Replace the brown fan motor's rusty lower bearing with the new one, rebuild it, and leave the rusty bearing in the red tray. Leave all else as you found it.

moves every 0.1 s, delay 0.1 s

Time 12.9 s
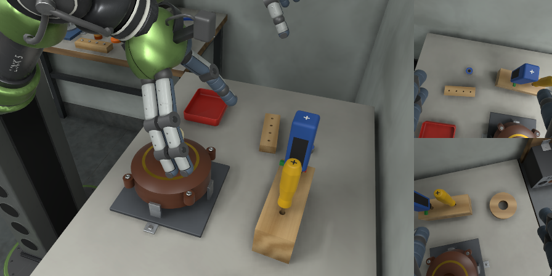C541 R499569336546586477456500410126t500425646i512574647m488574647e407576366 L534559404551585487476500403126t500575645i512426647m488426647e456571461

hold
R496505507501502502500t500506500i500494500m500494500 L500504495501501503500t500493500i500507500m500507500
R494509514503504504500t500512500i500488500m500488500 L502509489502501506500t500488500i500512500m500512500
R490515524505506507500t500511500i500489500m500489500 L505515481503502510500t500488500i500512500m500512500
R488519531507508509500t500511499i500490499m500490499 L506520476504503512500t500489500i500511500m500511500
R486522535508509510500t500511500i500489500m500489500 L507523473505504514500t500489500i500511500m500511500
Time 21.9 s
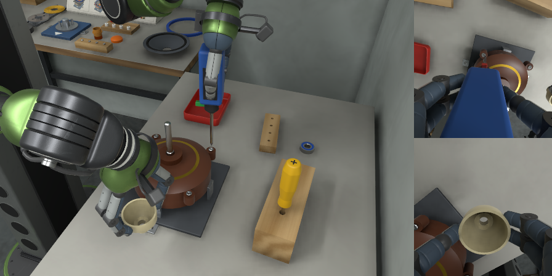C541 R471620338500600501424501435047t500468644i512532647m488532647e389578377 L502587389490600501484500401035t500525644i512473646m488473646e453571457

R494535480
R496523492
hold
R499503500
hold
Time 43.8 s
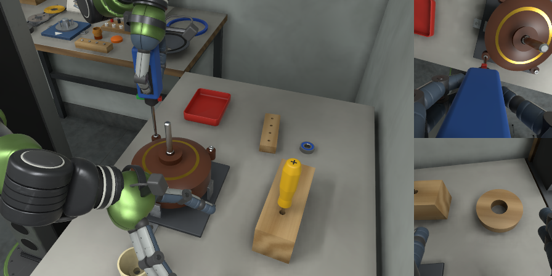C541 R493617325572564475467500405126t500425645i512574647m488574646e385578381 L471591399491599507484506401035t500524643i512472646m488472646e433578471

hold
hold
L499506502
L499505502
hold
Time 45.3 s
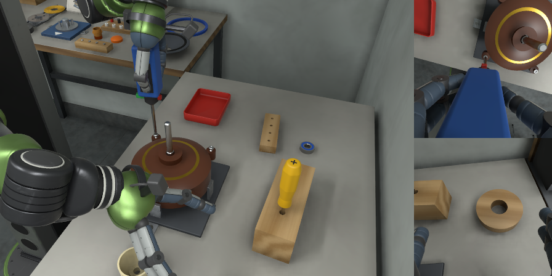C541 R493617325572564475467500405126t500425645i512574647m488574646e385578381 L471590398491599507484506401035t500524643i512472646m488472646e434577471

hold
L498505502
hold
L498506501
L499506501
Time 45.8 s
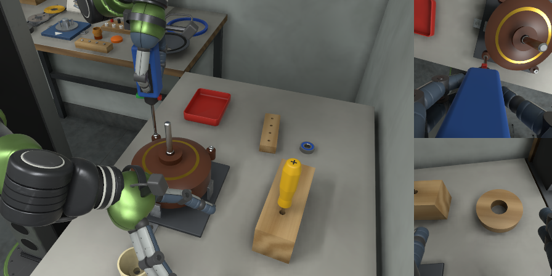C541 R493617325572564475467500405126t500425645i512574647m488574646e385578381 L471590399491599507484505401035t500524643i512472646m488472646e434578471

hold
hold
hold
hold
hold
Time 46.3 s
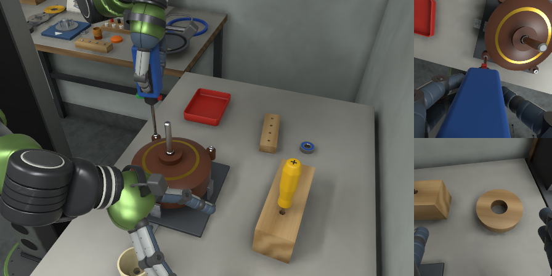C541 R493617325572564475467500405126t500425645i512574647m488574646e385578381 L471590398491599507484506401035t500524643i512472646m488472646e434577471

hold
hold
hold
hold
hold
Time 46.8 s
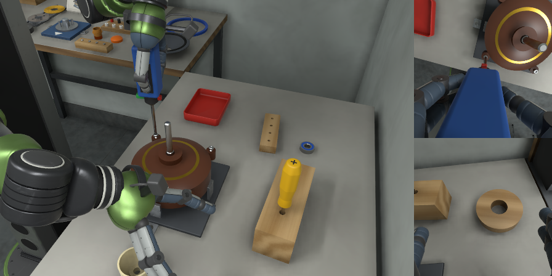C541 R493617325572564475467500405126t500425645i512574647m488574646e385578381 L471590398491599507484506401035t500524643i512472646m488472646e434577471

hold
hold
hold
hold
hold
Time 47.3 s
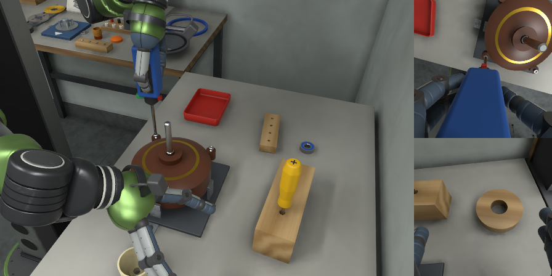C541 R493617325572564475467500405126t500425645i512574647m488574646e385578381 L471590398491599507484506401035t500524643i512472646m488472646e434577471

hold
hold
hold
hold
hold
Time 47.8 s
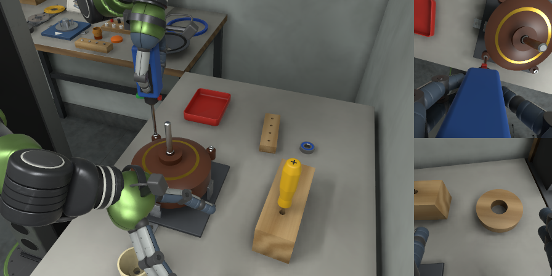C541 R493617325572564475467500405126t500425645i512574647m488574646e385578381 L471590398491599507484506401035t500524643i512472646m488472646e434577471

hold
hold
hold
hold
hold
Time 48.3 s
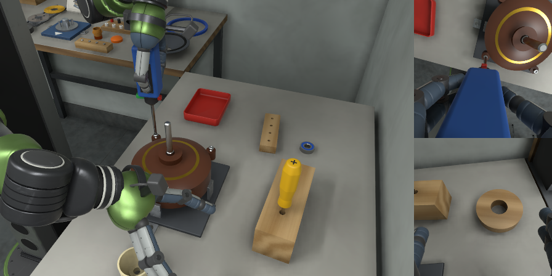C541 R493617325572564475467500405126t500425645i512574647m488574646e385578381 L471590398491599507484506401035t500524643i512472646m488472646e434577471

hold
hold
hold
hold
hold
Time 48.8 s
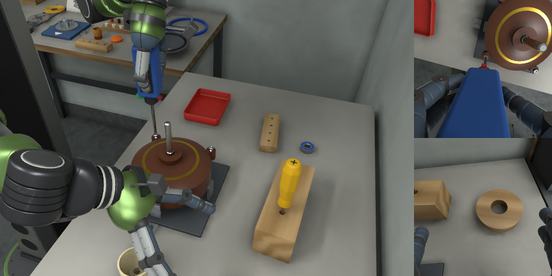C541 R493617325572564475467500405126t500425645i512574647m488574646e385578381 L471590398491599507484506401035t500524643i512472646m488472646e434577471

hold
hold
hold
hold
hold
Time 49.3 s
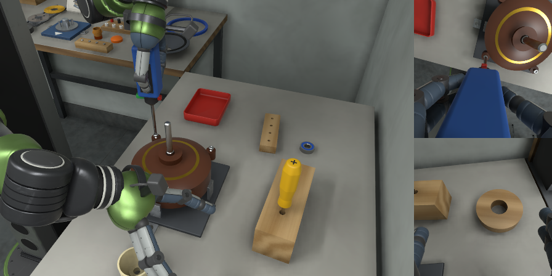C541 R493617325572564475467500405126t500425645i512574647m488574646e385578381 L471590398491599507484506401035t500524643i512472646m488472646e434577471

R502495512500497498500 L499496502
R505490525500494496500 L500485502500499500500
R508483542499490494500 L507475504500497500500
R510478553499488492500 L518469507500493500500
R511474561499486491500 L535477513500487500500
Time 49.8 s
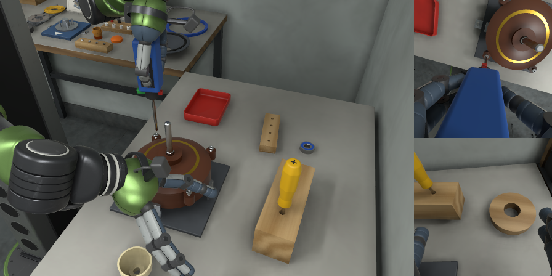C541 R496613333577561480474501403126t500425645i512574647m488574646e383578383 L473586399490599507486506401035t500524643i512472646m488472646e435577469

R512474564500485490500 L551488518500481500500
R513474565500484490500 L562496521500477500500
R513475565500484490500 L567499522500475499500
R513474564499484490500 L569500523500475499500
R513474564499485491500 L568501523500475499500
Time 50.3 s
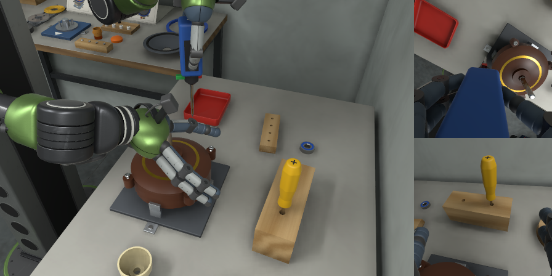C541 R501603360586550497495502400126t500425645i512574647m488574646e376577384 L495582406488599504514506401035t500524643i512472646m488472646e443576466

R513473564499485491500 L567500523500475499500
R514475563500485491500 L565500522500476499500
R521481556500487492500 L556500519500479499500
R528489548500490493500 L544500515500483499500
R534497535500493496500 L527499509
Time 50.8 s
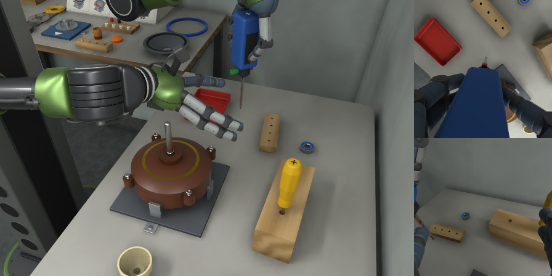C541 R508593385591540514515500401126t500425645i512574647m488574646e375577380 L521583415488599500546506411035t500524643i512472646m488472646e454573465

R535502525
R530503517
R523502512 L500498500500499499500
R513500508
L498499500
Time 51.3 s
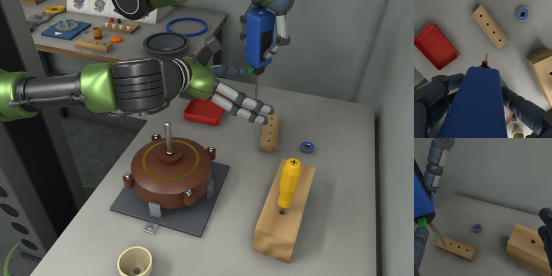C541 R521594394591537518519500402126t500425645i512574647m488574646e387578376 L526583416488599499551505414035t500524643i512472646m488472646e458571465

hold
hold
hold
R488499494 L505502510
R474497488 L512506521
R455494484500502499500 L521511536
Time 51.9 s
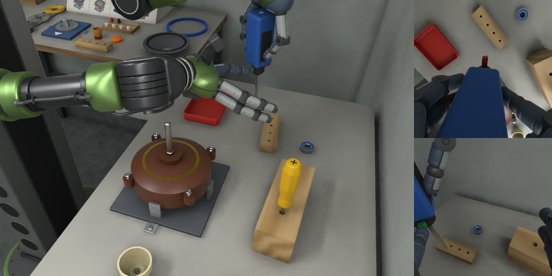C541 R521594395591537518520500402126t500425645i512574647m488574646e388578376 L527583417489599499552505415035t500524643i512472646m488472646e457572465

R442490485500504497500 L527513546
R433492491501507493500 L531516553
R429497497501510490500 L533516556
R431510501501512488500 L534517556
R435524502501513487500 L533516554
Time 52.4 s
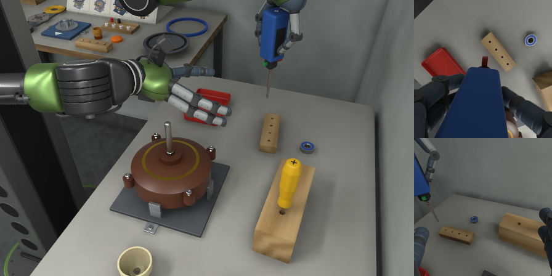C541 R499591389594532513513500401126t500425645i512574647m488574646e364574381 L538589435488599499552505415035t500524643i512472646m488472646e460571471

R441537501501512488500 L528514546
R447546500500511490500 L522510536
R456544499500510492500 L513506522
R465536499500508494500
R478522499
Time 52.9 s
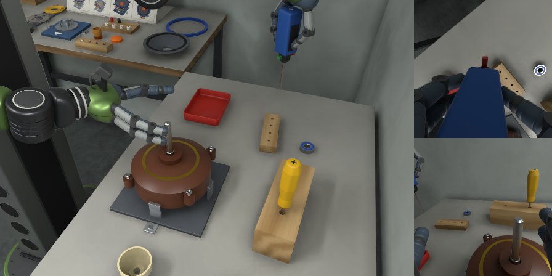C541 R476604390599517497497500400126t500425645i512574647m488574646e340564380 L549595453488599499552505415035t500524643i512472646m488472646e466569476

R488511499
hold
hold
hold
hold
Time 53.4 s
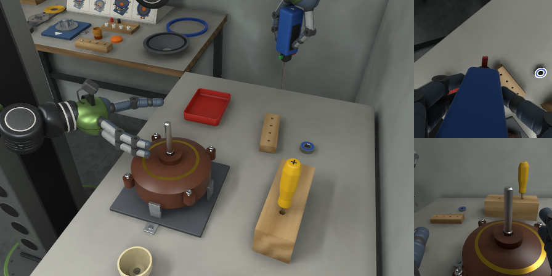C541 R471610389599514493493501400126t500425645i512574647m488574646e338562377 L549595453489599499552505415035t500524643i512472646m488472646e466569477

hold
hold
R499499499 L499497499
hold
hold
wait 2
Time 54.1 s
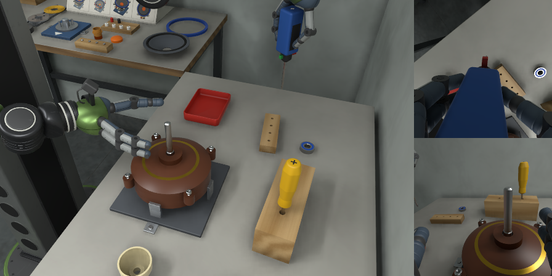C541 R471610389599514493493501400126t500425645i512574647m488574646e338562377 L549595453489599499552505415035t500524643i512472646m488472646e466569477

R499499500e498503499 Le502503499
Re497505499 Le504506499
Re495508500 L498497500e505509499
Re494511500 Le507511499
R499498500e493513500 Le508514499
Re492516500 Le510517499
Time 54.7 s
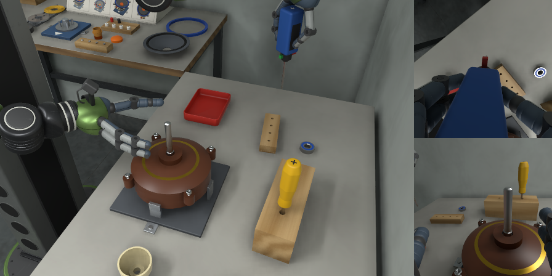C541 R471610389599514493493501400126t500425645i512574647m488574646e337564377 L549595453489599499552505415035t500524643i512472646m488472646e467572476

Re492518500 Le511518499
Re492520500 Le512519499
Re492521500 L499498500e513519498
Re492521500 Le513520498
Re493521500 Le513519498
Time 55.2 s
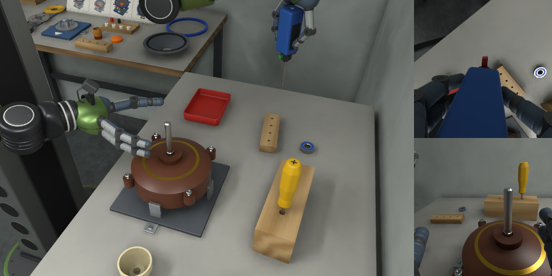C541 R471610389599514493493501400126t500425645i512574647m488574646e334572377 L549595453489599499552505415035t500524643i512472646m488472646e471580476

R499500500e494520500 L499498500e513517498
Re495518500 Le511515499
Re496515500 L499499500e510512499
R498500500 Le507509499
hold
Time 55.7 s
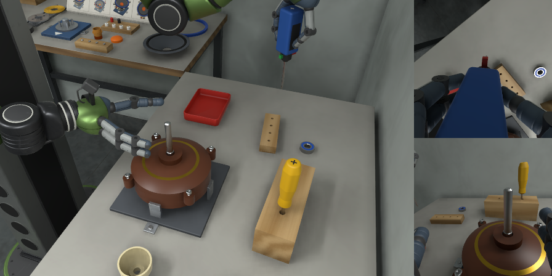C541 R471610389599514493493501400126t500425645i512574647m488574646e331579377 L549595453489599499552505415035t500524643i512472646m488472646e475587476

hold
R499500500
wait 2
Rt500509500i500494500m500493500
Rt500519503
Rt500540505i500493500m500493500
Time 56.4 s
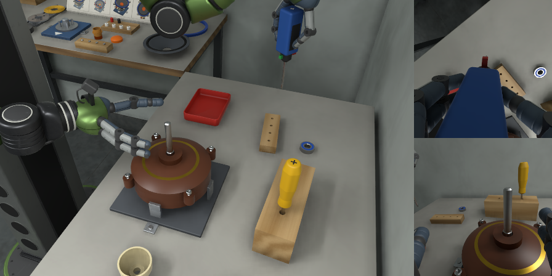C541 R471610389599514493493501400126t500427646i512572647m488572647e331581378 L549595453489599499552505415035t500524643i512472646m488472646e476588476

Rt500549500
Rt500548494
Rt500545485
Rt500540479
Rt500529482 Lt500462479
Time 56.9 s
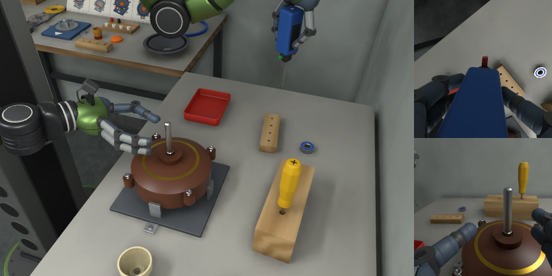C541 R471610389599514493493501400058t500490644i512565647m488565647e331581378 L549595453489599499552505415035t500524643i512472646m488472646e476588476

hold
Rt500507495
hold
hold
hold
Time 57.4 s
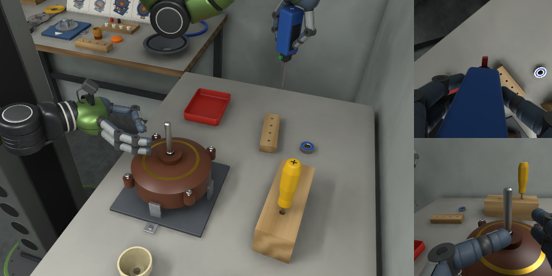C541 R471610389599514493493501400029t500520626i512565647m488565647e331581378 L549595453489599499552505415035t500524643i512472646m488472646e476588476

R508501499
R518502499
R528504498499500500500
R532504498
R531504498
R526504498
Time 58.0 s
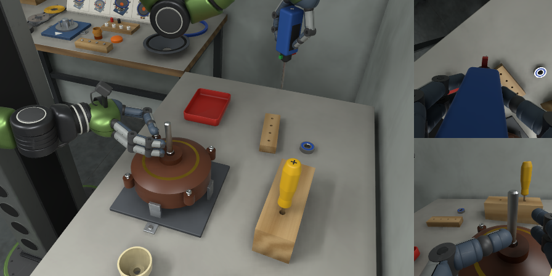C541 R478611388599514493493500400028t500520626i512565647m488565647e337586378 L549595453489599499552505415035t500524643i512472646m488472646e476588476

R516502499
R507501499
hold
hold
R499499500500500499500
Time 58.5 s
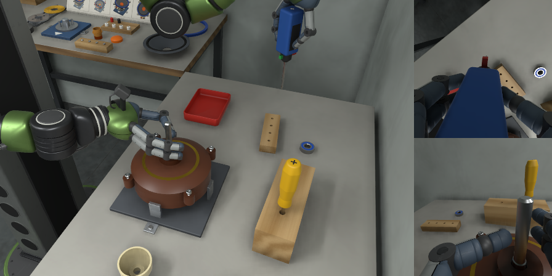C541 R485612388599514493493500400028t500520626i512565647m488565647e344590378 L549595453489599499552505415035t500524643i512472646m488472646e476588476

hold
hold
hold
hold
Rt500507490i500484501m500484501
Ri500467503m500466503
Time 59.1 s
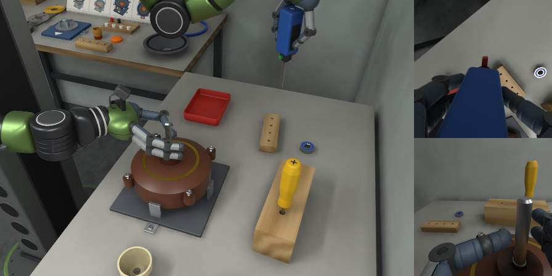C541 R485612388599513493493500400028t500520625i512565647m488565647e344590378 L549595453489599499552505415035t500524643i512472646m488472646e476588476

Ri500466501m500466501
Rt500501500i500467497m500467497
R499500500t500503496i500468493m500468493
Rt500506493i500469491m500469491
Rt500509489i500469490m500469490
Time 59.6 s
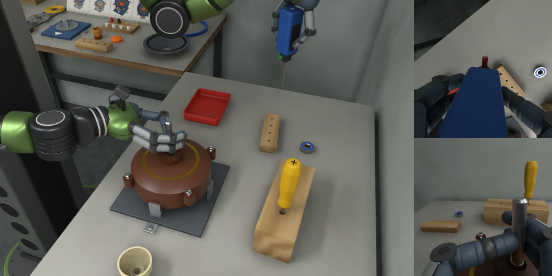C541 R485612388599513493493500400000t500523619i512529647m488531647e344590378 L549595453489599499552505415035t500524643i512472646m488472646e476588476

Rt500514485i500470489m500470489
Rt500517482i500470489m500470489
Rt500519481i500471489m500470489
hold
hold
hold
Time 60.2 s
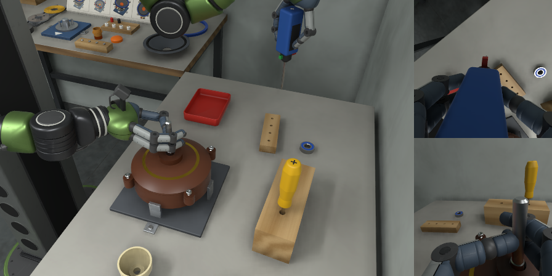C541 R485612388599513493493500400000t500525619i512528645m488529645e344590378 L549595453489599499552505415035t500524643i512472646m488472646e476588476

R499498500501500500500
R499497499
R499496499502500500500
R499494499
R499493499
R499491499
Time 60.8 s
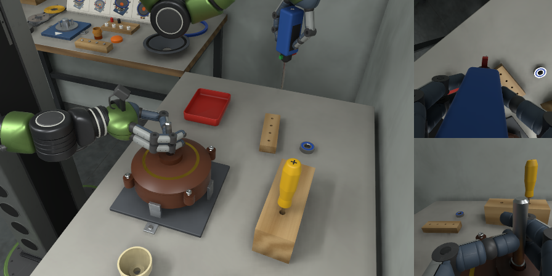C541 R485612388599514494494502400000t500525619i512528645m488530645e344590379 L549595453489599499552505415035t500524643i512472646m488472646e476588476

R499489500
R498488500
R498490501
hold
R498492501
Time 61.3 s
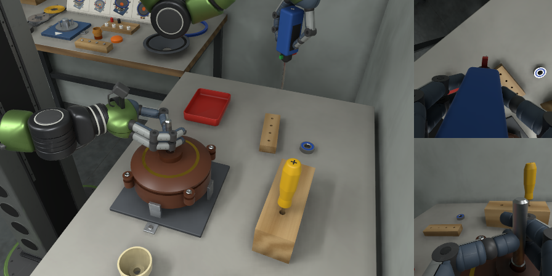C541 R486610387599513494493504400000t500525619i512528645m488530645e344590379 L549595453489599499552505415035t500524643i512472646m488472646e476588476

R498492501497500501500
hold
R497495500496500502500
R498496500
hold
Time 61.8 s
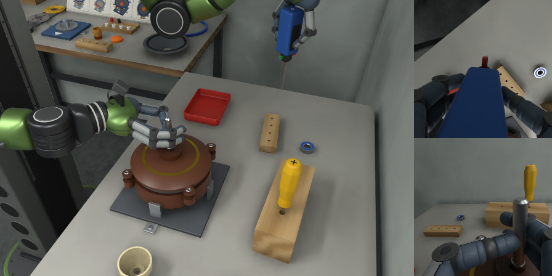C541 R485609387599513494493503400000t500525619i512528645m488530645e343590379 L549595453489599499552505415035t500524643i512472646m488472646e476588476

hold
hold
hold
hold
R497488500497500501500
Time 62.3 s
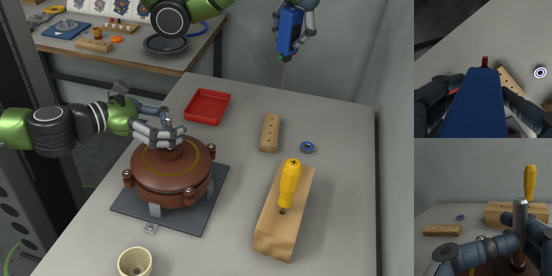C541 R486609387599513494493502400000t500525619i512528645m488530645e343590379 L549595453489599499552505415035t500524643i512472646m488472646e476588476

R496478500497500500500
R497467499
R499461498 Lm500537483
R505458491
R512458483
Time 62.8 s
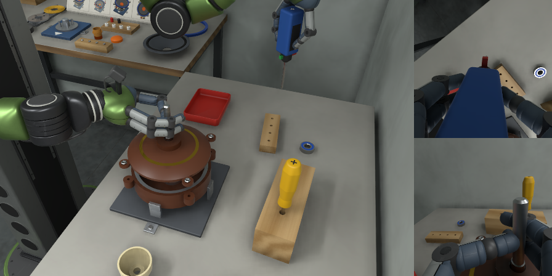C541 R486600387599512493493502400000t500525619i512528645m488530645e343589379 L549595453489599499552505415035t500524643i512472646m488472646e476588476

R517459475
R520460471
R521461470
R521461470
R521462469
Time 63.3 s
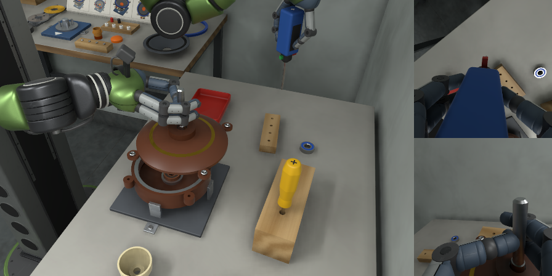C541 R494585376599512494493502400000t500525619i512528645m488530645e354594386 L549595453489599499552505415035t500524643i512472646m488472646e476588476

R521463468
R522466465
R522471463
R521479459
R520488457497501501500
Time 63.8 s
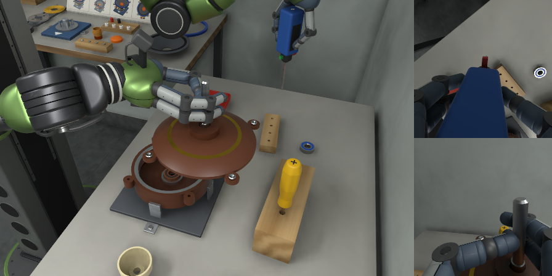C541 R504574362599512494493502400000t500525619i512528645m488530645e374601384 L549595453489599499552505415035t500524643i512472646m488472646e476588476

R517498456
R514507456
R511516458
R508523460
R506528463
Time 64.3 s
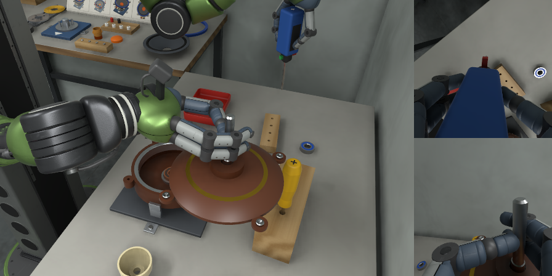C541 R511576346599512493493502400000t500525619i512528645m488530645e388603378 L549595453489599499552505415035t500524643i512472646m488472646e476588476

R504531465
R503531466
R502532467
R503532467
R503532467497500501500
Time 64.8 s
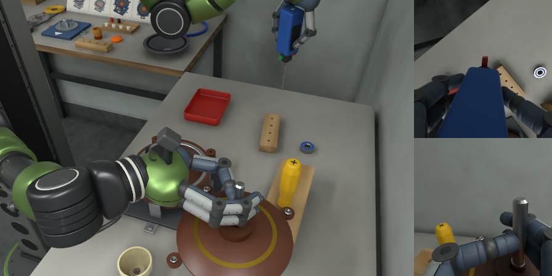C541 R514591329599512493493502400000t500525619i512528645m488530645e394603373 L549595453489599499552505415035t500524643i512472646m488472646e476588476

R503532468
R502531472
R501528481
R499523490
R498513498
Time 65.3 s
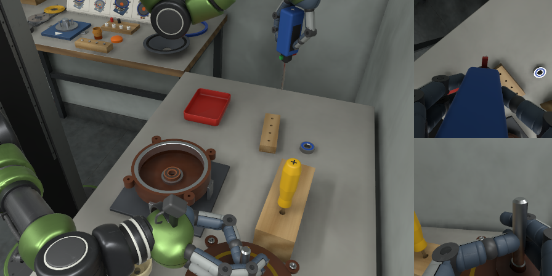C541 R516606317599511493493502400000t500525619i512528645m488530645e399602367 L549595452489599499552505415035t500524643i512472646m488472646e476588476

R498504501
hold
hold
hold
hold
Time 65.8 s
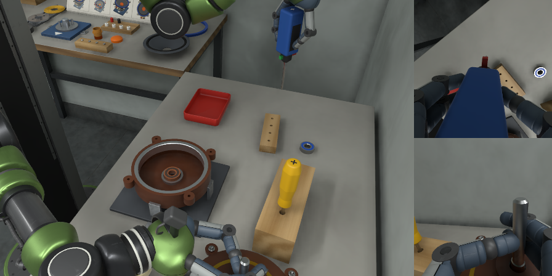C541 R516610317599511493493502400000t500525619i512528645m488530645e400602366 L549595453489599499552505415035t500524643i512472646m488472646e476588476

hold
R498494503
hold
hold
R498494502
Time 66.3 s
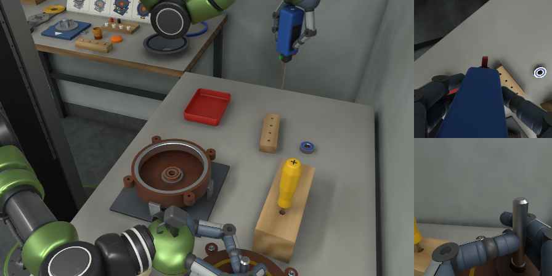C541 R516610317599512493493502400000t500525619i512528645m488530645e399602367 L549595453489599499552505415035t500524643i512472646m488472646e476588476

hold
hold
R499502501498500501500
R499510501
R500515501
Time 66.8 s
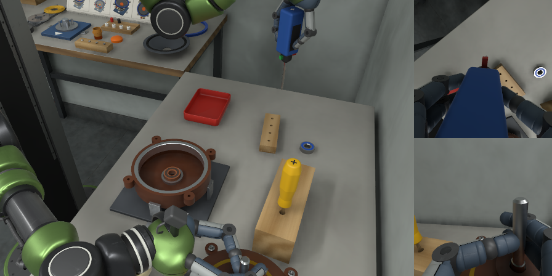C541 R516611317599511493493502400000t500525619i512528645m488530645e399602367 L549595453489599499552505415035t500524643i512472646m488472646e476588476

R500516501498499501500
R499512501
R498509501
R498504502498500501500
hold
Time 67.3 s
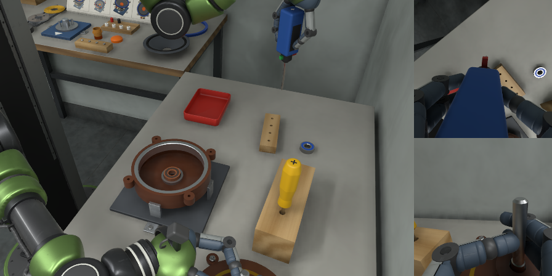C541 R516618317599511494494503400000t500525619i512528645m488530645e400602366 L549595453489599499552505415035t500524643i512472646m488472646e476588476

hold
hold
R498503502501500500500t500502497i500469490
Rt500492509i500478496m500477496
Rt500463528i500503505m500501505
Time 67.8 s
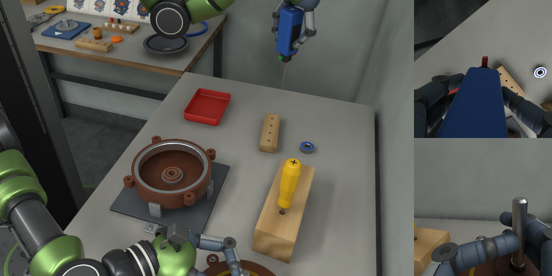C541 R516618316599510494493503400000t500523619i512527645m488528645e401602365 L549595453489599499552505415035t500524643i512472646m488472646e476588476

Rt500426532i500532506m500531506
Rt500420518i500548501m500545501
Rt500437501i500539497m500538497
Rt500464493i500523495m500522495
R499501500m500510497
